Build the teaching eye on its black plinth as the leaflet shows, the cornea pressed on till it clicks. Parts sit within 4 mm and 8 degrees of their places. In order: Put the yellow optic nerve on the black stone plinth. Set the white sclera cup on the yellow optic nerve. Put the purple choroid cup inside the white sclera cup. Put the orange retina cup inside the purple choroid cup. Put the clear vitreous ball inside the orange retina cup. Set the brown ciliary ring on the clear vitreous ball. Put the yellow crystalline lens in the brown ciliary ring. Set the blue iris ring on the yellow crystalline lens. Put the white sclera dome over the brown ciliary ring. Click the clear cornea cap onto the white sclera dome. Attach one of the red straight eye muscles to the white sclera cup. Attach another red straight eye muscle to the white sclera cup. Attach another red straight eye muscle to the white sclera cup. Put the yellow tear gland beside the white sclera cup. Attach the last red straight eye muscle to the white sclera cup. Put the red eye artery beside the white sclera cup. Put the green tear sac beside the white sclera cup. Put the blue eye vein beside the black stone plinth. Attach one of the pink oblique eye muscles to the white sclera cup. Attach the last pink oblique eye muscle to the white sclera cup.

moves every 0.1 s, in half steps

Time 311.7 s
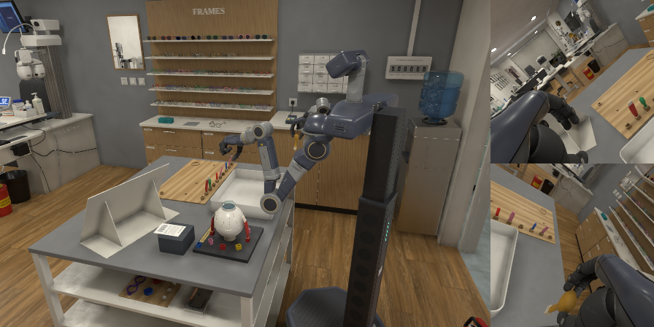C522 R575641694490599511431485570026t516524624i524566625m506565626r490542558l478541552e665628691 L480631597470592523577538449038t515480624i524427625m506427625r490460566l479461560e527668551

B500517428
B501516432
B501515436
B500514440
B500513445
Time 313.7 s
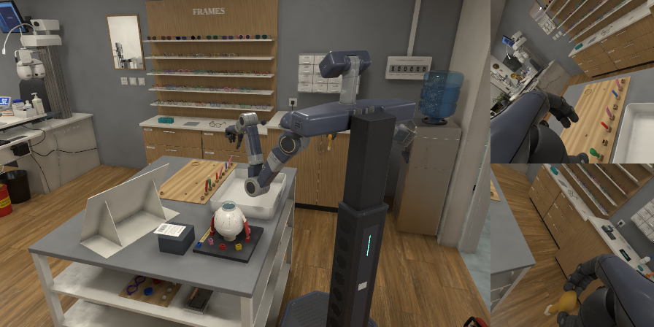C522 R619641690495599514467485593026t516524624i524566625m506565626r490542558l478541552e700628646 L485635646484595526542531415044t515483624i524423625m506423625r490460566l479461560e511666584

L430542531474520502500
L427546527476522502500
L429552522477526500500
L430556518478528497500
L431562514480528495500
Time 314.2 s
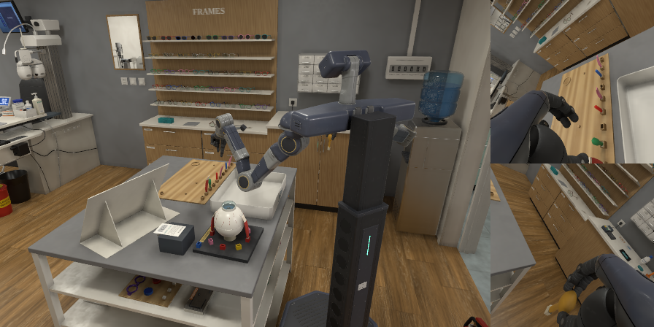C522 R619641690495599514467485593026t516524624i524566625m506565626r490542558l478541552e700628645 L464650653489599504519506402045t515483624i524423625m506423625r490460566l479461560e503659585

L432566512485528495500
L436570507487530493500
L442574503491532490500
L450582497495532490500
L456586493498532489500
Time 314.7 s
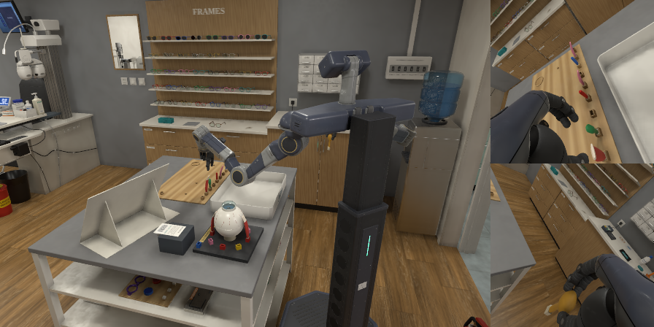C522 R619641690495599514467485593026t516524624i524566625m506565626r490542558l478541552e700628645 L448672654498600496489495401045t515483624i524423625m506423625r490460566l479461560e496653585

L465586490502530488500
L476582490504526489500
L488568492505518493500
L496546494503510497500
L502524494503504499500
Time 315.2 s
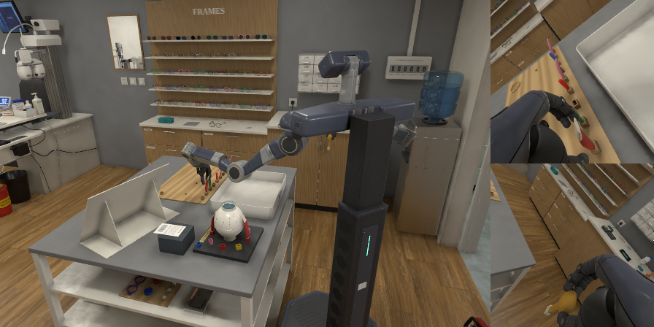C522 R619641690495599514467485593026t516524624i524566625m506565626r490542558l478541552e700628645 L443690652505600498471499404045t515483624i524423625m506423625r490460566l479461560e492648586

hold
hold
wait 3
L502498501
hold
L503498499
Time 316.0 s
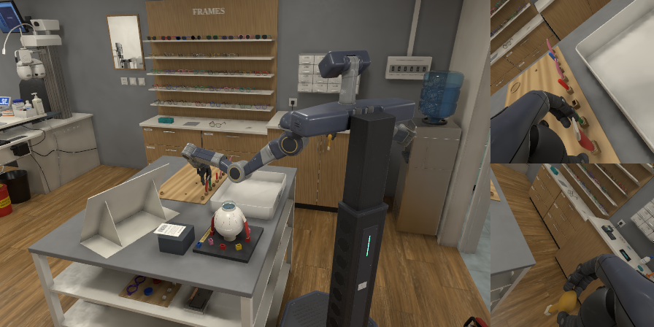C522 R619641690495599514467485593026t516524624i524566625m506565626r490542558l478541552e700628645 L444690653505600498471500404045t515483624i524423625m506423625r490460566l479461560e492648586

hold
L503498499
hold
L501508496t500494500i500505500m500505500
L500524494
L502534494i500505500m500505500
L501534496t500496500i500505500m500505500
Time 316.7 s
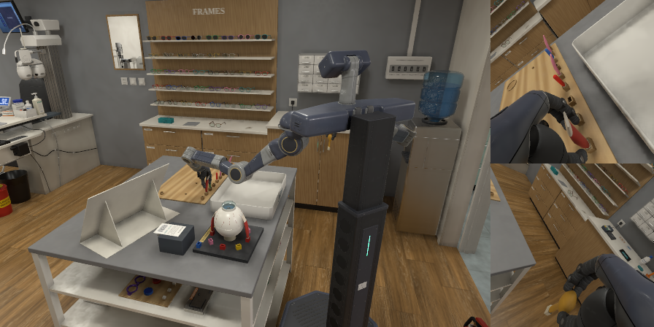C522 R619641690495599514467485593026t516524624i524566625m506565626r490542558l478541552e700628645 L444696652505600498472500404034t515477624i524428625m506428625r490460566l479461560e493649586

L503524499t500496500i500505500m500505500
Lt500496500i500505500m500505500
Lt500496500i500505500m500505500
Lt500496500i500505500m500505500
Lt500496500i500505500m500505500
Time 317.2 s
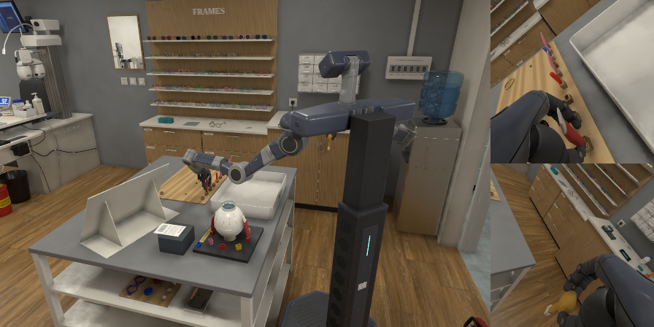C522 R619641690495599514467485593026t516524624i524566625m506565626r490542558l478541552e700628645 L444698652505600498471500404020t515472624i524436625m506436625r490460566l479461560e493650586

Rt499507499m500496499 Lt500495500i500505500m500505500
Lt500495500i500505500m500505500
Lt500501500i500505500m501500500
Lt500496499i500501499m500502499
Lt501491497i499502499m500504498r500500499l500500499
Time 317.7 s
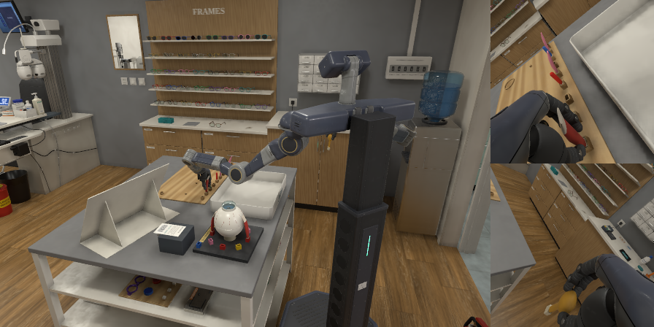C522 R619641690495599514467485593027t515524624i524566625m506565626r490542558l478541552e700628645 L444698652505600498471500404016t515470625i524440625m506439625r490460566l479461560e493650586

Lt501486496i499503498m499506498r500500497l500500497
Lt501490497m500505498l501500497
Lr500500497
L501488498t501492498r500500497l501499497
L501470498t501493498i499503499m500504498
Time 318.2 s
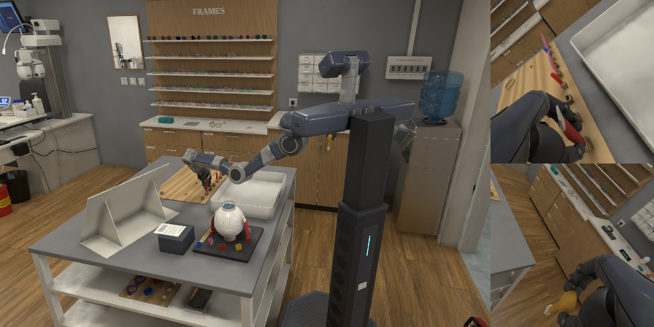C522 R619641690495599514467485593027t515524624i524566625m506565626r490542558l478541552e700628645 L444696652505600498471500404014t515468624i524440625m506439625r490460562l479461555e493650586

L501448496r500500497l500500498
L503432497r500499497l500500498
L503420499
L501412498t500493499l500499499
Rt501507499 L501412498500500500500r500499499l500499499
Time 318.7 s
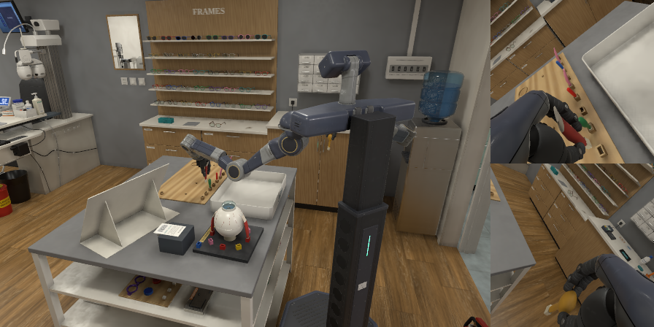C522 R619641690495599514467485593027t515524624i524566625m506565626r490542558l478541552e700628645 L444676652505600499472500404014t515469624i524440625m506439625r490459558l479460553e491647586

L501418498
L501430498
L503448499
L503468497
hold
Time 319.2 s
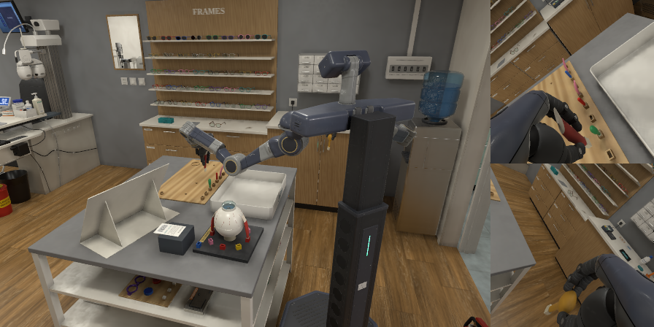C522 R619641690495599514467485593027t515524624i524566625m506565626r490542558l478541552e700628645 L444662652505600499471500404014t515469625i524440625m506439625r490459558l478459552e488641588

L501496498
hold
hold
B498501499
B493503499
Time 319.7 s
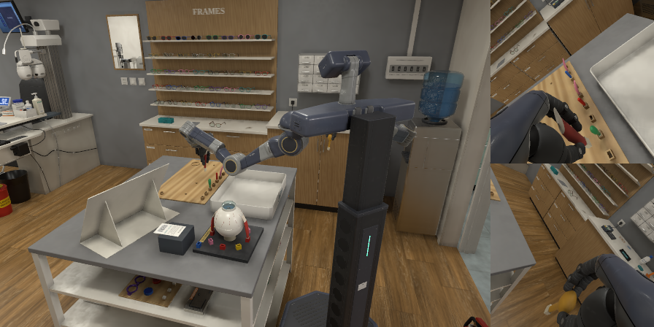C522 R619641690495599514467486593027t515524624i524566625m506565626r490542558l478541552e700628645 L444662652505600498471500404014t515469625i524440625m506439625r490459558l478459552e488640588

Lt499493498i500502500r500499500 B486506499
B479510498
B472513497
B465516497
B458519497
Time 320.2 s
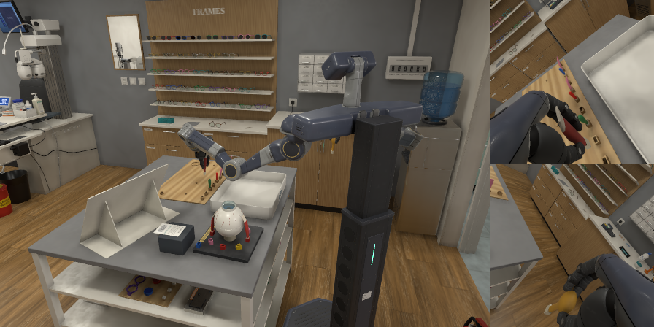C522 R620641673496599514468486594027t515524624i524566625m506565626r490542558l478541552e701628630 L445662637505600498470500404014t515468625i524440626m506439625r490458558l478459552e488641575

B453521496
B449523495
B445525495
B441527495
B439528495
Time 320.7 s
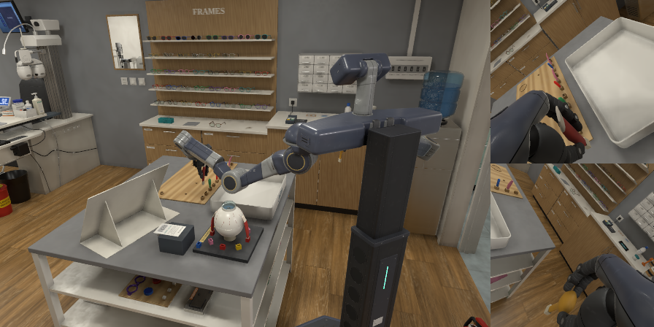C522 R622641640496599514470486594027t515524624i524566625m506565626r490542558l478541552e703628597 L447662607505600498469500405014t515468625i524440626m506439625r490458558l478459552e488641545

Lt500493498i499503499r499499499l500499500 B437529494
Lt501492498i499504499l500499499 B436529494
B436529494
Lr500500499 B437528494
B439528494
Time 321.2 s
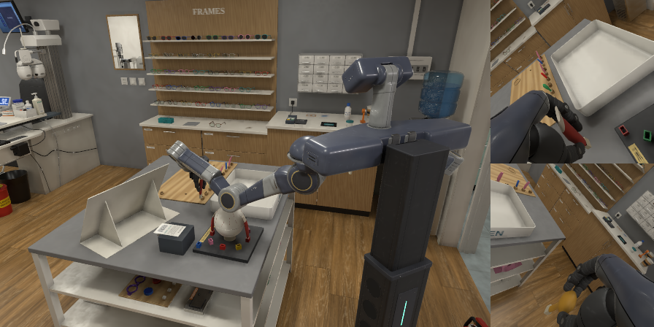C522 R624641601496599514472485595027t515524624i524566625m506565626r490542558l478541552e703628556 L448662572505600498467500406014t515468624i524440626m506439625r490457557l478458551e488640509

B441527495
B445525495
B449523496
B454521496
B459519496
